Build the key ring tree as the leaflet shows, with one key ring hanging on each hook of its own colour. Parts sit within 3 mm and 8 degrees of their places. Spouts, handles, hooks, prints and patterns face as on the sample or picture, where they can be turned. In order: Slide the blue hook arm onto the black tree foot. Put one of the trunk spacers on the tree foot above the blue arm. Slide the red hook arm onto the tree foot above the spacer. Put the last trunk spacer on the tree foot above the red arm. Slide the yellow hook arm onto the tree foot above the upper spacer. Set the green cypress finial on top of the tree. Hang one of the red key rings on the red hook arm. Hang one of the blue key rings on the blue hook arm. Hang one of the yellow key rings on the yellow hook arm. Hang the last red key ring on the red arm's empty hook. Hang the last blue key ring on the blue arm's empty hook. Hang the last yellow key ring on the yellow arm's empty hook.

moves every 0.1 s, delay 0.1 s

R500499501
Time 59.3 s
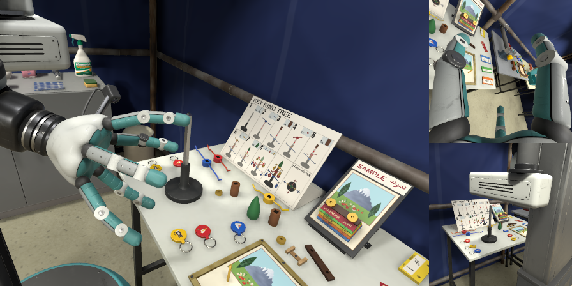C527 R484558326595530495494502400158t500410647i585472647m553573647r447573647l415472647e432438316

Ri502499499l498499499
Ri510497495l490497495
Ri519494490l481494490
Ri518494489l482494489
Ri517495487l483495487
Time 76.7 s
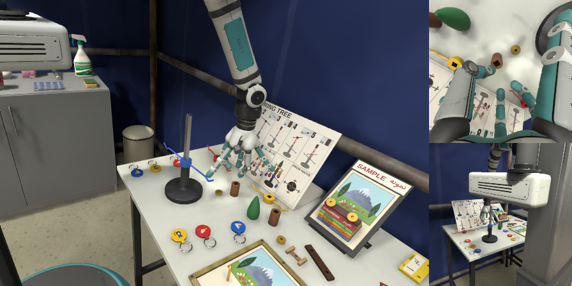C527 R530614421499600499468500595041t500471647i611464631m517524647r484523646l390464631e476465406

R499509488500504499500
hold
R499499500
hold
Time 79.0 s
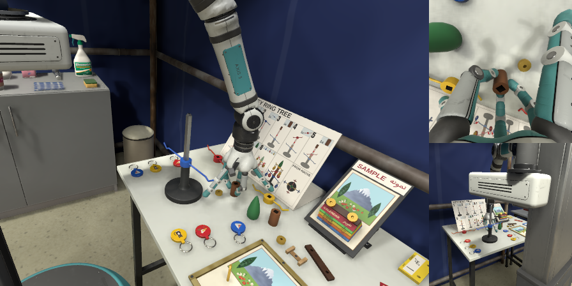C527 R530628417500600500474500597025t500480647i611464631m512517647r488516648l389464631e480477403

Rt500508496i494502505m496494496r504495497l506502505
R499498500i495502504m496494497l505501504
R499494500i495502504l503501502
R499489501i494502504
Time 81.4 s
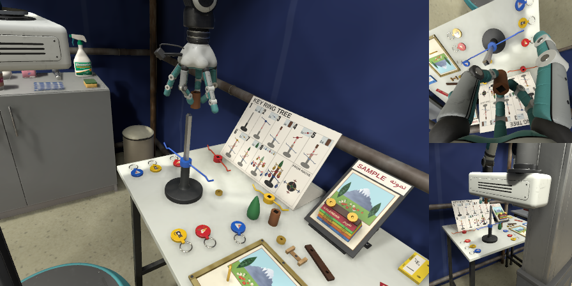C527 R491557422503600501566497575023t500481647i589471645m512516647r488516647l402468641e435411397

R496500487499506502500t500508496m496493496r504495497
Rt500507497i501500499m497494497r503496498
hold
hold
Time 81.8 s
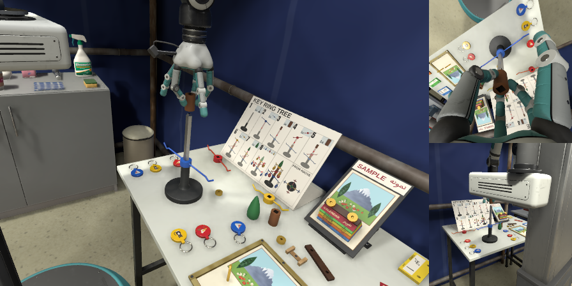C527 R489556415500600501574500567023t500481647i589471645m512516647r488516647l402468641e434410394

R499504499500499501500t500508496i501499499
R499508498
R500510498
R500510499
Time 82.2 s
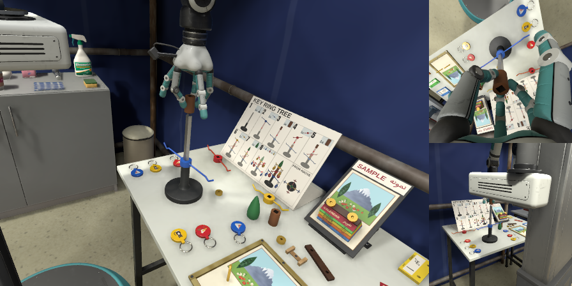C527 R488558415499600500574501567024t500481647i590471644m512516647r488516647l402468641e436411395

R499513499
R499516499
R499518499502500501500
R499519499504500501500
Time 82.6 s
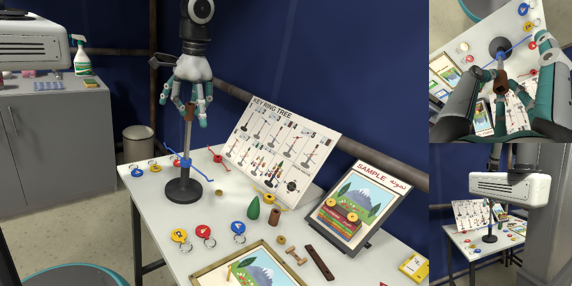C527 R489563415499600500574501567024t500481647i590471644m512516647r488516647l402468641e440414396

R500517498506500502500
R500513497508500504500
R500512497510500504500
R500514497511500504500
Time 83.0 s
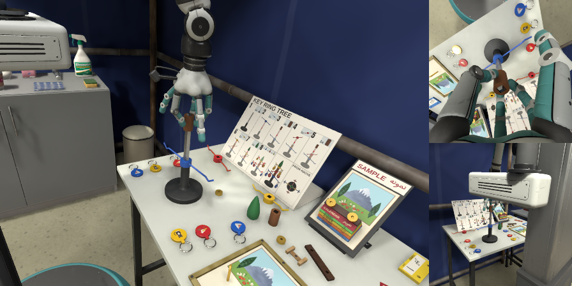C527 R489572415495599509574498567024t500481647i590471644m512516647r488516647l402468641e448419395

R500515497512500505500
R500515497512500505500
R500516497512500505500i501500500m496492496l497499498
R500517498512500505500
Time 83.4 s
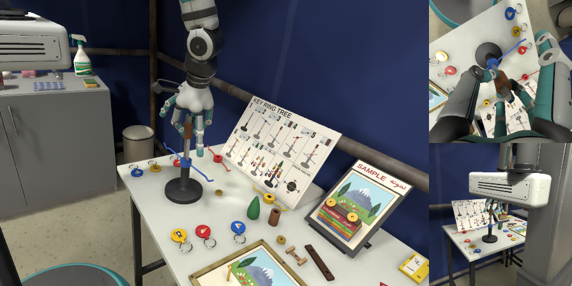C527 R489579414488596525574492566024t500481646i590471644m513517648r489516647l402468641e456425391

R501518498512500504500t501508496i500500501m494491494l498499499
R501518498512500504500t501507497m494491495
R500521498510500504500t501508496i498501501
R500524499506500502500t501509496m493490494r503495498
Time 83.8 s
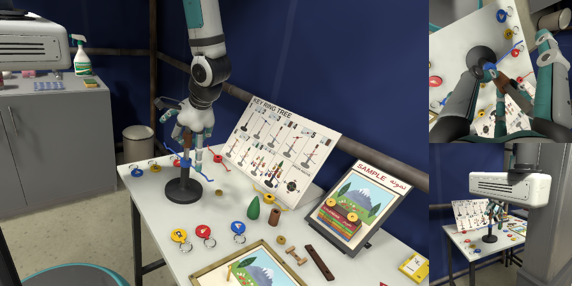C527 R489586414481589542575486564024t500481646i591470644m513517648r489516647l400467640e466435385

R500523499503500501500t501509496m492489493r503494497l501501501
R500519499t501509496
R499511500t501508496
Rt501508496r503495498
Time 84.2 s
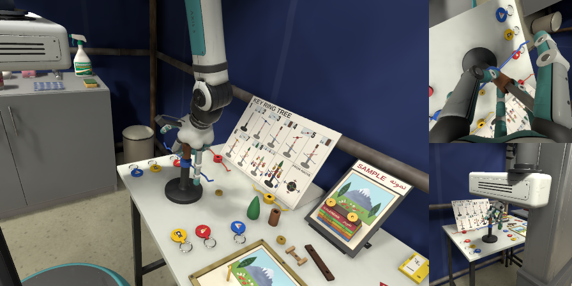C527 R489596414478586547576485564024t500482646i589471645m514517648r489516646l401468640e472445383

Rt501508496
Rt501508496m491488492l499500499
R500501500t501510495i501499499m490487491r504493497l499499499
R500502500t501517491i503499499m486481487r508488493l497499498
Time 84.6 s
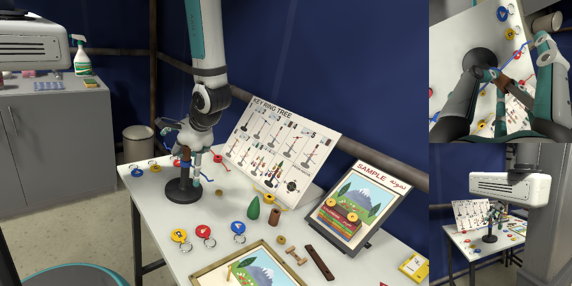C527 R489597414478586547576484564024t500482646i589471645m514517648r489516646l402469641e473446383

R500503500t501516491i502499499m488484489l497499498
Rt500505497i499500500m496494497r503496498l499500499
Rt500499500i498501501m500501500r499500500l501501501
Rt500499500m501501500r499501500
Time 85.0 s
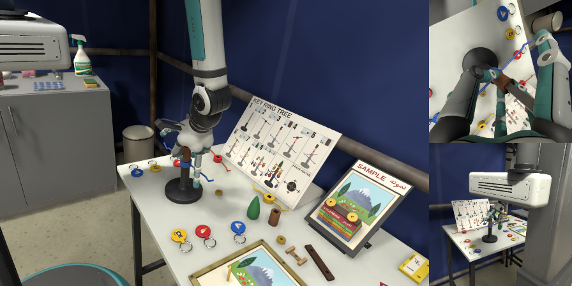C527 R489598414478586547576484564024t500481646i590471644m514517649r489516646l401468641e473446383

Rt500499500r499501500l501500501
Rt500499500m500501499r499501500
Rt500497500i501500499m501502499r498503500l499500500
Rt500493500i508497495m503506498r496505500l494498496
Rt500491500i513496492m502504499l490497493
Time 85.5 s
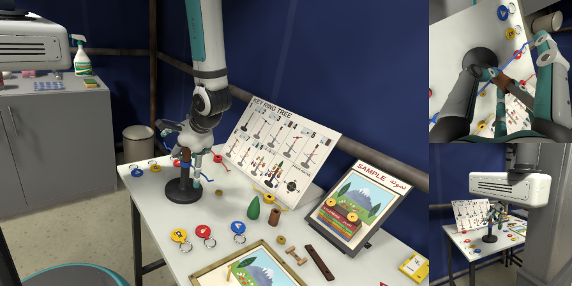C527 R489598414478586547576484564028t500479646i589471645m515519648r488518646l402468641e473447383

Rt500495500i513496492r497503500l493497494
R499498499i514495490l495498496
R499490499i511496492m499500500l493497494
R499480500i508497494l494498494
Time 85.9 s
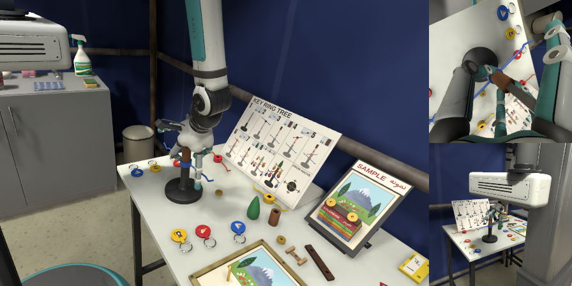C527 R489598414478586547576484564040t500471646i602467637m517523647r485522646l395466636e473446383

R498467500
R499457500m500499500l497499497
R499451500l498499498
R498449500
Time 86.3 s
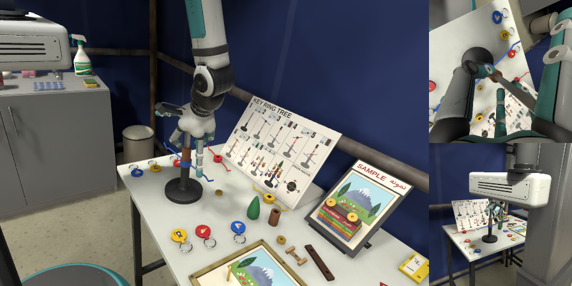C527 R489587414479586547576484564040t500471646i612463630m516523647r484523646l391464633e466435383

R499448500l496499496
R500452503500499500500t500498501i500500499m501502500r498502501
R502468521497495500500
R505487541495491500500i501500499
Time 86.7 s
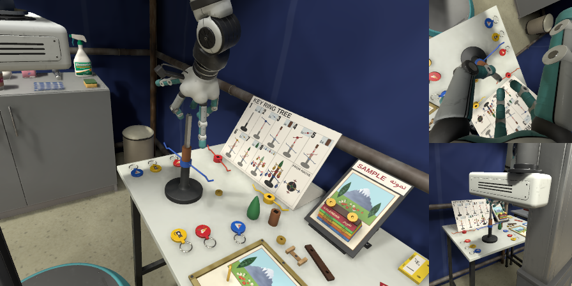C527 R489564414479586547576484563040t500471646i612463630m516523647r484523646l390464632e451420382

R511509549492492500500r499501500
R515526547489495501500i502499498
R517537542488498500500i504499496
R518542537489500498500
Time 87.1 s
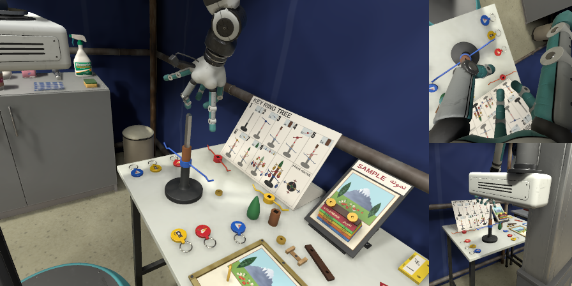C527 R493564433474591532568493573044t500470647i610464632m517524647r482525647l390464632e454424396

R518544532490502497500
R518546529490504495500
R519548528491506494500
R519548527492507493500
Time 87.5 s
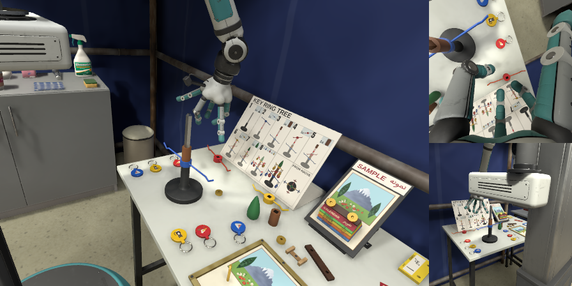C527 R502584448478596517569503572045t500470647i611464631m517524647r482525647l390464632e462441412

R519548525494507491500
R519549524495508491500
R518548523496508491500
R517545521498508490500
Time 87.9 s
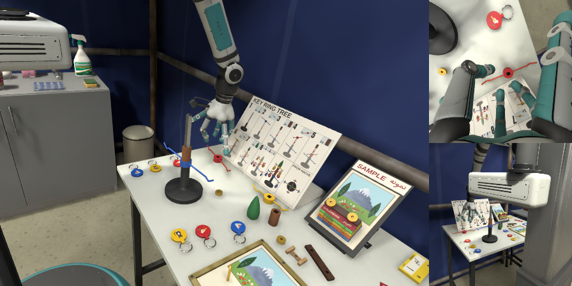C527 R510606461490599508577503564045t500470647i611464631m517524647r482525647l390464631e467461424

R513535515500507492500
R508525509500504494500
R504512503
R501503500501501499500
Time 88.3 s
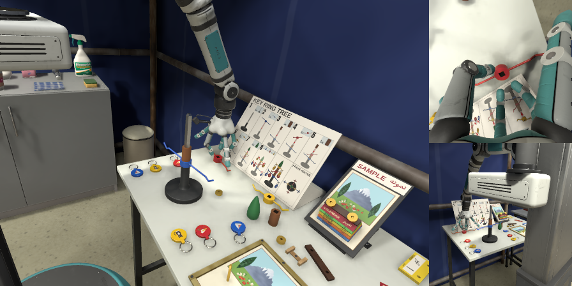C527 R516622468500600506583496556045t500470647i611464631m517524647r482525647l390464631e467477430

hold
hold
hold
hold
hold
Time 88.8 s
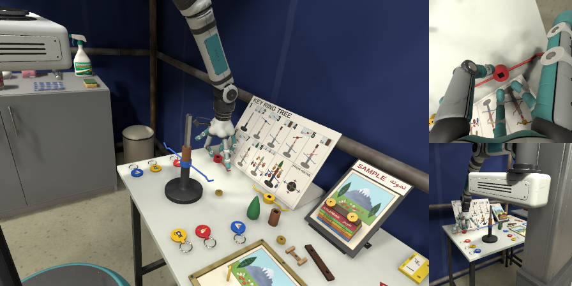C527 R517624469502600506583495555045t500470647i611464631m517524647r482525647l390464631e467478430

R500499498
hold
R500499499
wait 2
R500506500
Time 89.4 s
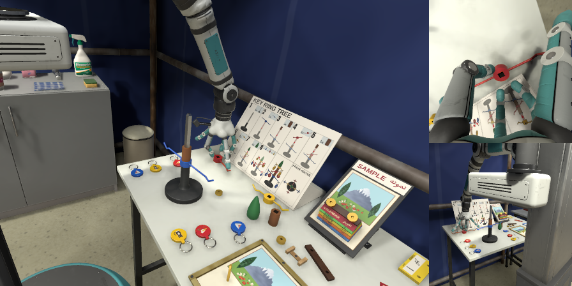C527 R517624468502600507583495555045t500470647i611464631m517524647r482525647l390464631e467478430

R500513501
R500515501
R500512501t500503500i502499498m499498500r501498500l498499498
R499507500t500506500m497495500r504495500
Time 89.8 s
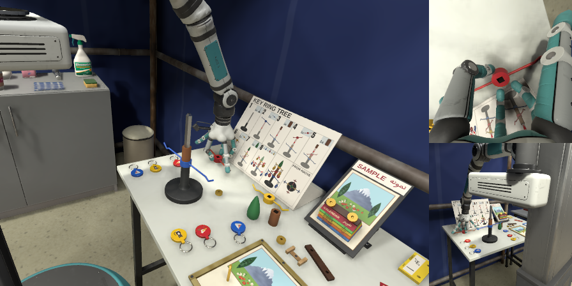C527 R517629469502600506583495555045t500470647i611464631m517524647r482525647l390464631e467483430

Rt500506500
Rt500506500m496495500r504495500
Rt500505500m496495500r504495500
Rt500503498m498497498r502498498
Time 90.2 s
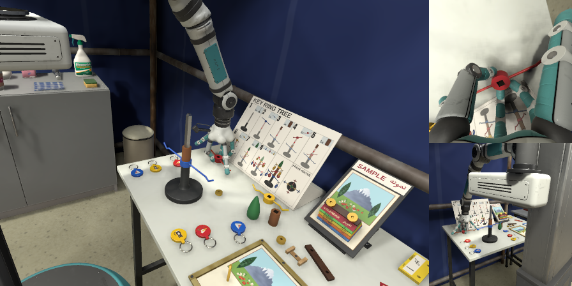C527 R517631469502600506583495556034t500476647i612464630m515520647r485520647l389464631e467485431

Rt500506496i499500501m496495496r503496497l500501500
Rt500510494i495502504m495493495r504494495l504501503
R500498499i493502506l506502505
R500494499t500509496i494502505r504494497l506502504
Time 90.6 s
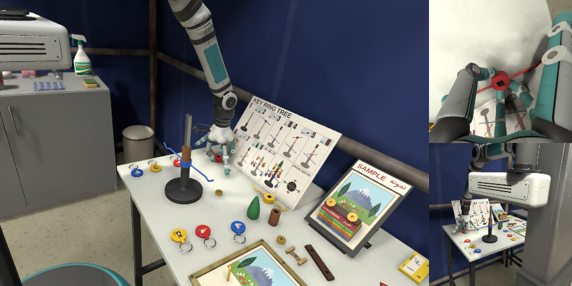C527 R517631469502600506583495555031t500477646i608465633m514519647r486519646l394466635e467485431

R500487498i494502505l503501502
R500478496500502500500i494502505l501500501
R500470493499505501500
R500461483498511502500
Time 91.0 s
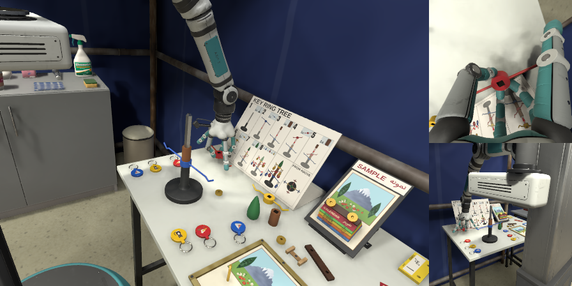C527 R517624468502600506584495554031t500477646i601467639m514519647r486519646l402468641e467480430

R501454473497517503500l499500499
R500451466497520504500
R498452463497521505500
R496453462496522504500
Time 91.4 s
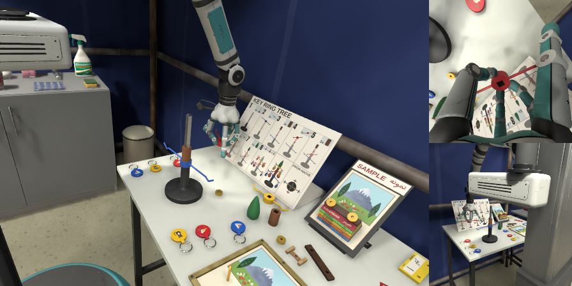C527 R517604456499600502595501530031t500477646i600468640m514519647r486519646l403469642e467461424

R493454462496523503500
R491455461496523503500
R489456461496523502500
R485457462497523500500
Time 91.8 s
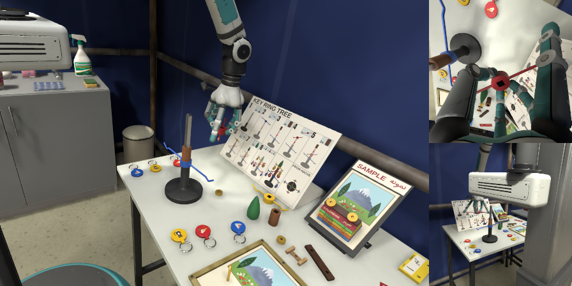C527 R514584439494600498600505496031t500477646i600468640m514519647r486519646l405469643e463443414

R482457462498523498500
R477459463498524496500
R472463466499524495500
R466469471501522494500
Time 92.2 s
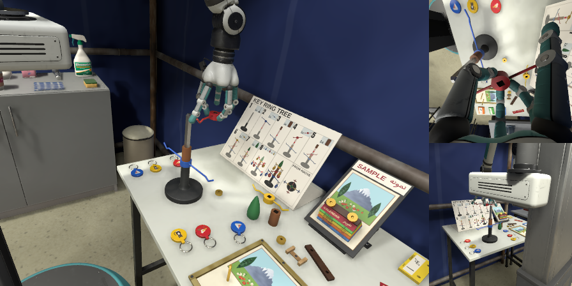C527 R505566423498600498592500460031t500477646i600468640m514519647r486519646l405469643e451424403

R462476477502520493500
R465489487501515495500
R474500495501509498500
R487503499t500508496r505495497
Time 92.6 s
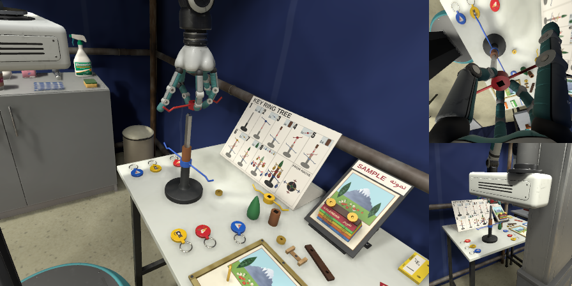C527 R491558415507600500578494437031t500477646i600468640m514519647r486519646l405469643e435411395

hold
R500500499
hold
hold
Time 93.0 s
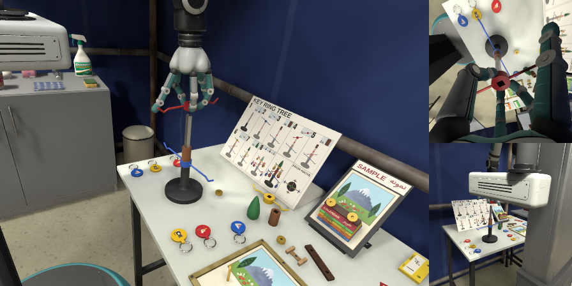C527 R489559415507600500577495436031t500477646i600468640m514519647r486519646l405469643e434410395

hold
R498504499
R497508498500500499500
R498510498
R499510499
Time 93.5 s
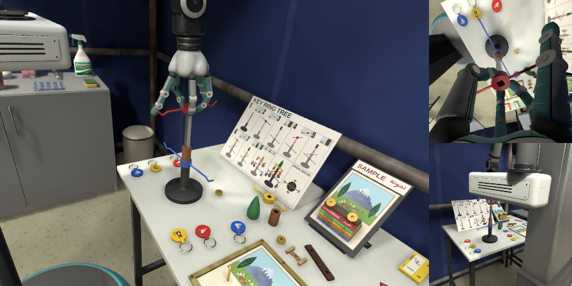C527 R488562415507600500577494436031t500477646i600468640m514519647r486519646l405469643e435411395

R499514499
R500518499
R500517500496500502500
R500514501492500505500
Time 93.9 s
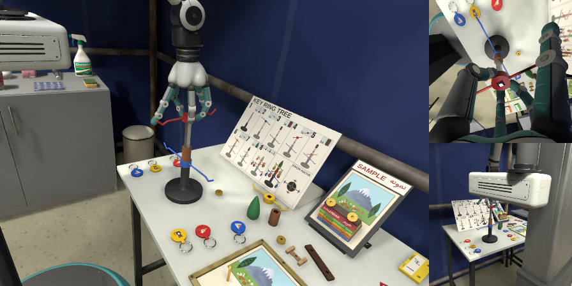C527 R488569415507600499577494436031t500477646i600468640m514519647r486520646l405469643e441414398

R500514501490500506500
R501514500488500505500
R501514500488500505500
R500514501488500506500
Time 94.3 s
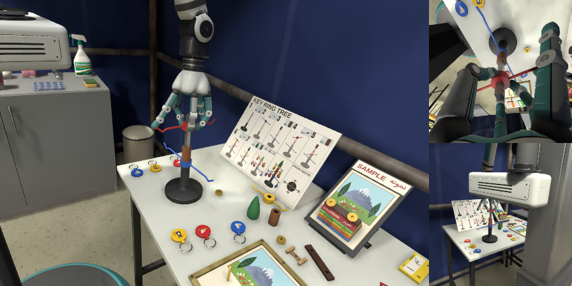C527 R489575415499598482577490437031t500477646i600468640m514519646r486519646l405469643e447421405

R500515501488500506500
R501516501489500506500
R501517501489500507500
R500518501488500507500t500508497m498493498r506494496
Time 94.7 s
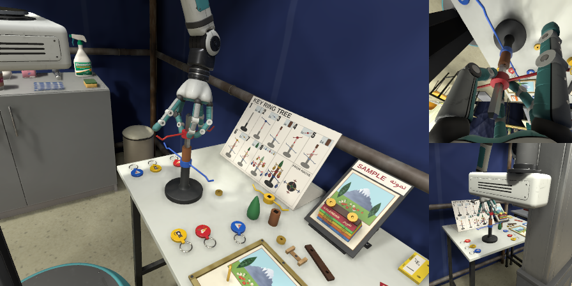C527 R489581416489593466578486439031t500477646i600468640m513519645r485520647l405469643e454431413

R500517501489500505500
R500515500491500504500
R500509499495500503500r508492495
hold
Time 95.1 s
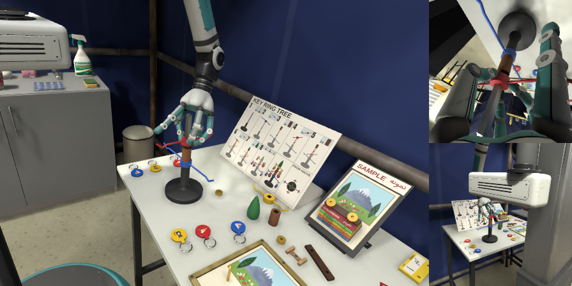C527 R489587416483586452579483442032t500478646i600468640m512519645r484521647l405469643e459443420

hold
R500508499500502500500t500510496m498491497r510490493l495498497
R500513499500504500500t500510495i501500499m497491496
R500511498t500503498i501500500m499497499r503496498l499500499
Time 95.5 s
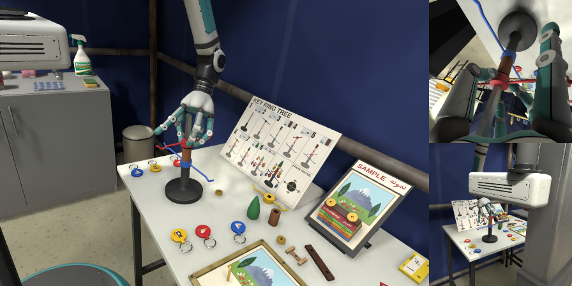C527 R489589416481586452578483440032t500478646i600468640m513519645r484521647l403469642e460445420

Rt500499500m500500501r499500500l502501501
Ri499500500m501500501r500501500
Rt500499500m501500500
Rt500499500m501500500r501501499
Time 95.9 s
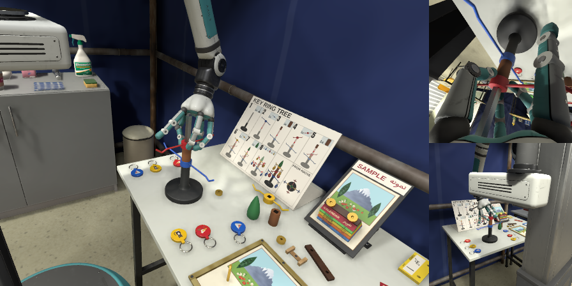C527 R489591416481586452577483439035t500476646i598468641m512521646r482522648l408470645e461447421

Rt500496500i504499497m503503500r499502499l493497495
Rt500492501i511497492m506506501r498505499l488496492
Rm506505501r498504499l483495488
Ri515495488m503502501r500502500l487496491
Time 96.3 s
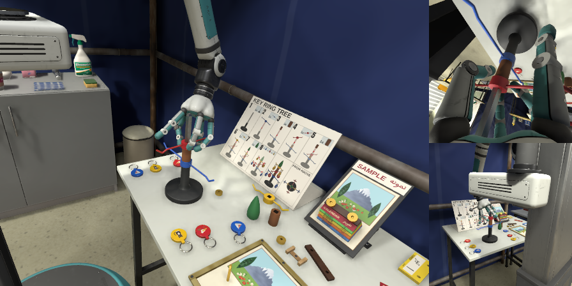C527 R489591416481586452577483439042t500472646i597469642m515523646r481524647l406469644e461447421

R499497500t500499500i511496491l486496489
R499490500i507497494l491497492
R499481499i504499496l494498494
R499469499i503499497
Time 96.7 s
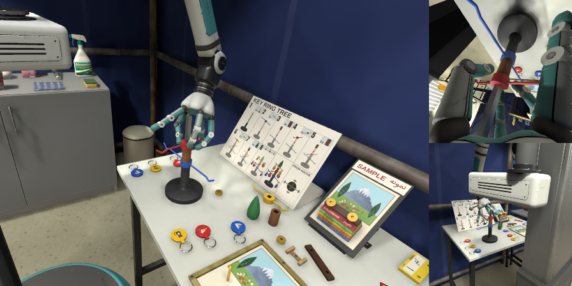C527 R489589416481586452577483439048t500468646i610464632m518526647r481526647l391465633e461445420

R500458499
R500452499i504499496m501500500
R500451498500500501500t500501500i503499497m499498500r501498500l495498496
R501456491501500502500i502499498m499498499r501498499
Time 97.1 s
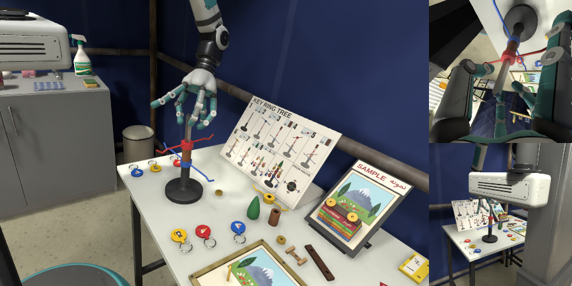C527 R489570416481586453578484439048t500468646i611464631m519525647r481526647l392465633e454433416

R505464481504499504500t500508497i500500499m495494497r505493497l498499498
R515483470508497507500t500502500i502499498m499499500r501498500l498499498
R526502461511496510500t500504499i501500499m498497499r503496499l501500500
R534515462513493509500t500498501i503499497m501502501r499502501l499500499
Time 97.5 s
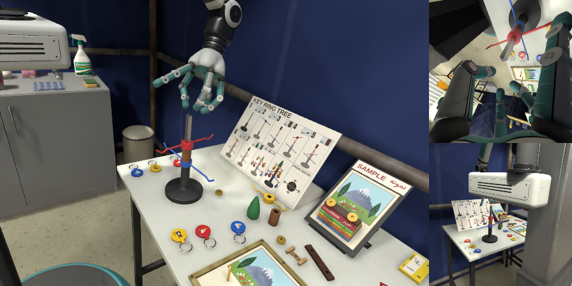C527 R493558406475588460580495441039t500472645i610464632m516522645r484522646l388463630e449424406

R538520469514490506500t500499501i503499497
R539524476513488504500
R540526480513487502500m501501501
R541529483513485500500i503499497
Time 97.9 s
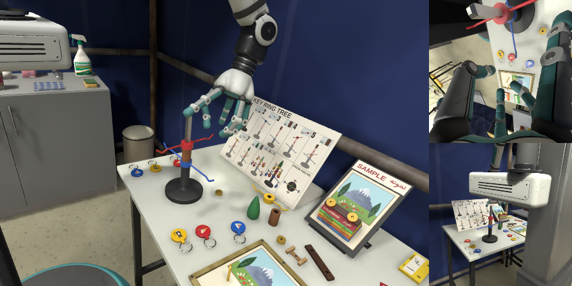C527 R511568394471592474588515455041t500471646i610464631m516523646r483523646l387463629e461432396

R541531486513484499500i503499497
R540533489512483497500
R540534492511482495500
R539535494510481494500
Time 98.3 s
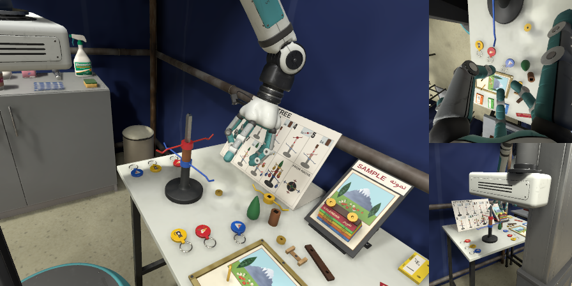C527 R529583389477596486596520481042t500471646i611464631m517524647r483524646l387463629e472447390

R537537495509480494500
R535539497508480493500
R534540499507480492500
R530540500506480491500
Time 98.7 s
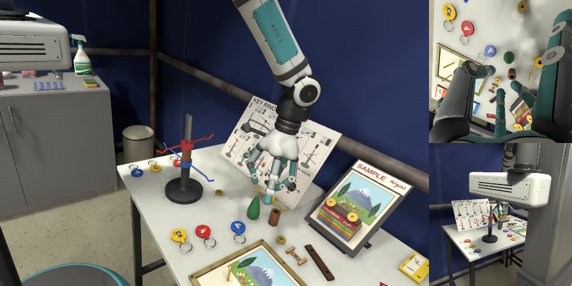C527 R547600387488599494598512513042t500471646i611464631m517524647r483524646l387463629e480464386

R525539500505481492500
R517532500504485493500
R510523501502490495500
R504511501501495497500
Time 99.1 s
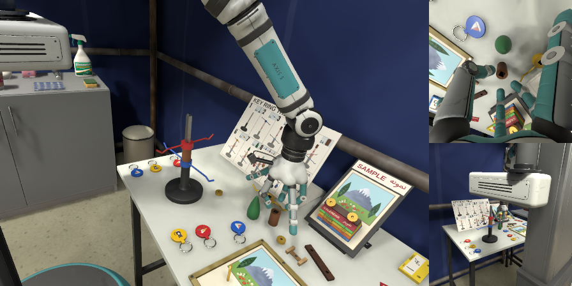C527 R557616387499600500593502537042t500471646i611464631m517524647r483524646l387463629e483482384

hold
hold
hold
hold
hold
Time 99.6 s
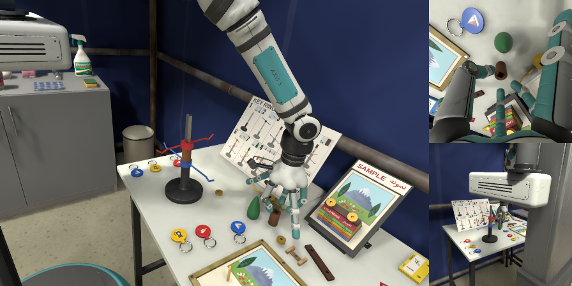C527 R558618387500600500592500540042t500471646i611464631m517524647r483524646l387463629e483485384

R498499501
hold
R498499501
hold
hold
